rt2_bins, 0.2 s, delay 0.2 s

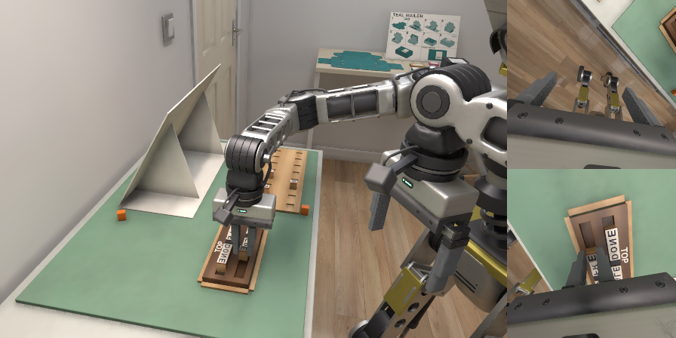R 517 -119 61, 0 0 -100, 87 -50 0, 17. L 381 135 237, 0 0 -100, 0 -100 0, 110. Base. Camera 703 431 570, -30 -82 -49, -95 32 3

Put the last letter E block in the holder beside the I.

0 128 127 122 128 128 128 255 128 128 128 128 128 128 0 128 128 128
